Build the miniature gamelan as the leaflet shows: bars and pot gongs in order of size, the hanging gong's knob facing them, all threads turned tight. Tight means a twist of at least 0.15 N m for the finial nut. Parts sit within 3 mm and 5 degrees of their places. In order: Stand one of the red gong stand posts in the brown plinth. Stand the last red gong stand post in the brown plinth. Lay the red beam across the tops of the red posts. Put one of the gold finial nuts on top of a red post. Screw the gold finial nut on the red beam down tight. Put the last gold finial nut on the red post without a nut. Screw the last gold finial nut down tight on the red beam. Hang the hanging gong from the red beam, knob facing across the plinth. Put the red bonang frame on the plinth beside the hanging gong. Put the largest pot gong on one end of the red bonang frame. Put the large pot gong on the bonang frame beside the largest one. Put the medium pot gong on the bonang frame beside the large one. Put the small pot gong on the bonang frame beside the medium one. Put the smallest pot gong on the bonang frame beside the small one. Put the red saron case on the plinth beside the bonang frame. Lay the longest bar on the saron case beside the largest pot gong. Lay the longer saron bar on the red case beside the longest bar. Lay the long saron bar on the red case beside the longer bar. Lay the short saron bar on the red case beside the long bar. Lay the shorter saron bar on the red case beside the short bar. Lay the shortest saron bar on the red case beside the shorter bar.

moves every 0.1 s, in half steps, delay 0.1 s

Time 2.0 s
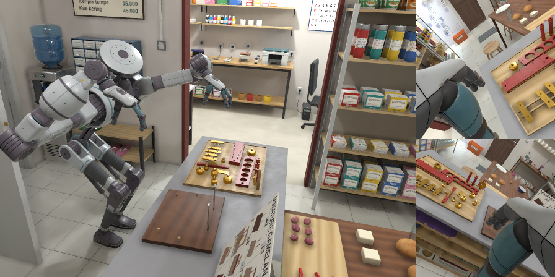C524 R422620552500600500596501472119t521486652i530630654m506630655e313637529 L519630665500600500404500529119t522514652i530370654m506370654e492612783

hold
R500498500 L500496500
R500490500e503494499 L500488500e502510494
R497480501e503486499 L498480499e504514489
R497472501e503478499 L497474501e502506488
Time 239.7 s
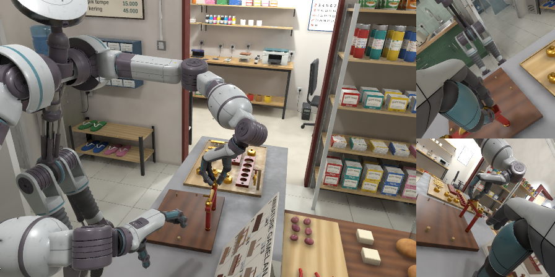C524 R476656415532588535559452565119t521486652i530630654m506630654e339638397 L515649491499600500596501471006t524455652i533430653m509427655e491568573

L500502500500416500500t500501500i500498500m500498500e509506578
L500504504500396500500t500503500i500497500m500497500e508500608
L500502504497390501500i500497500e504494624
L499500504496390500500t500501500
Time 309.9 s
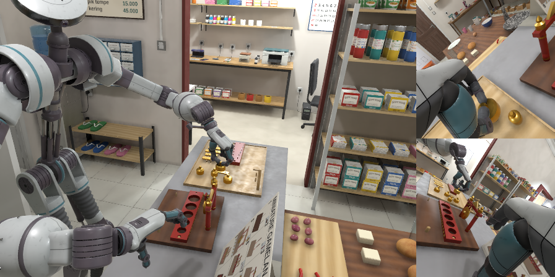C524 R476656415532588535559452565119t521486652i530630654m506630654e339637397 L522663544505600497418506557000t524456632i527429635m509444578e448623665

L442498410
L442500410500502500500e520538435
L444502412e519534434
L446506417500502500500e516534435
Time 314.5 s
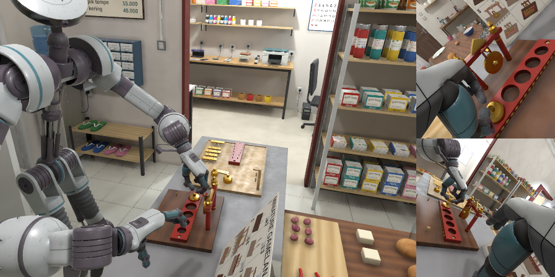C524 R476656415532588535559452565119t521486652i530630654m506630654e339637397 L498671506505600499419505559003t525459633i527426635m509444579e453642634

L568492580497496501500m499501509e497462565
L570500585497496501500t500500501m499500506e494460566
L570500585500494500500m500499504e490462560
L571502583500494500500
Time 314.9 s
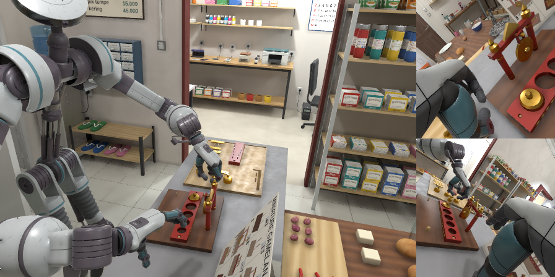C524 R476656415532588535559452565119t521486652i530630654m506630654e339638397 L512669523504600498418505557003t524459633i526424635m508446590e453634648

L570506580497496501500m500499502
L563512575497496501500
L554512566500496500500
L540516547
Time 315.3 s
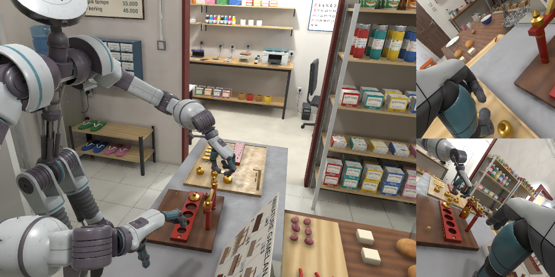C524 R476656415532588535559452565119t521486652i530630654m506630654e339637397 L527670540504600497416505554004t524459633i526424635m509445593e450628658

L525522529500498500500
L510518512
hold
hold
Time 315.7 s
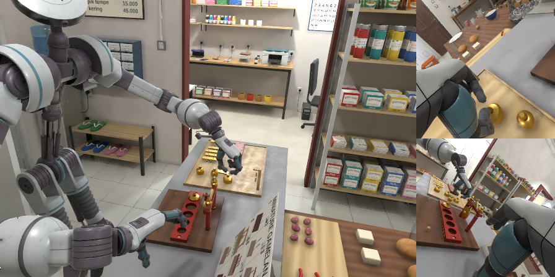C524 R476656415532588535559452565119t521486652i530630654m506630654e339637397 L533674547503600497415504553004t524459634i526424635m508445593e449627661

hold
L501514498
L501526498501502498500
L499528497
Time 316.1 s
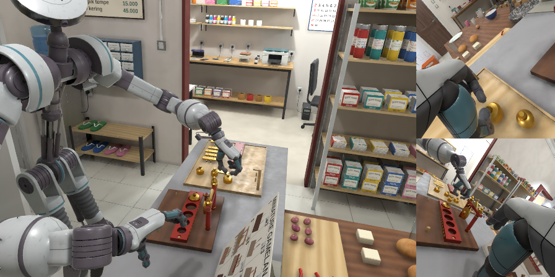C524 R476656415532588535559452565119t521486652i530630654m506630654e339637397 L533676547504600497415505553004t524459634i526424635m508445593e448627660

L501518498498502499500
L500510500
L500504500500500500500
hold
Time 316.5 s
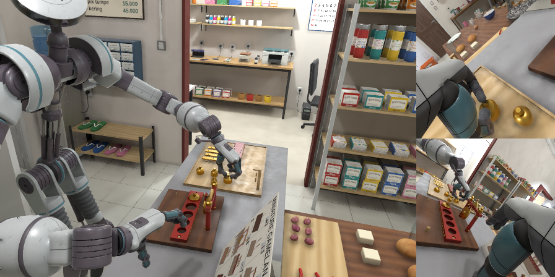C524 R476656415532588535559452565119t521486652i530630654m506630654e339637397 L533679547504600497416505554004t524459633i526424635m508445593e447629660

L500502500
Li500501500
Li500504500
hold
Li501505500
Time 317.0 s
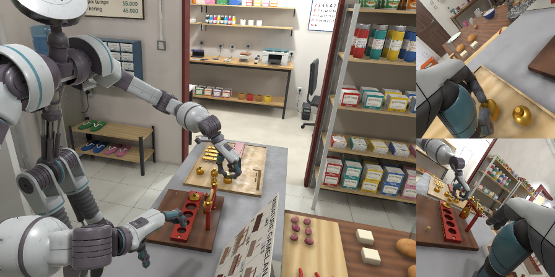C524 R476656415532588535559452565119t521486652i530630654m506630654e339637397 L533679547504600497416505554003t524459633i527426635m508445593e447629660

Li500502500
Lt500496499i500503499m500500499
Lt501492497i501505497m500501496
Lt502489495i502508495
L500500500t501491496m500500496
L500494500t501491496i501509496m500500496
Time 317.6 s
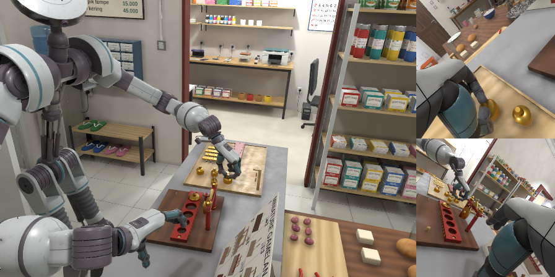C524 R476656415532588535559452565119t521486652i530630654m506630654e339637397 L533680547504600497416505554000t524456632i528429635m509446589e447629660

L500486500i501509496m500500496
L501478498m500500496
L501472498m500500496e509486504
L500470500e510484506
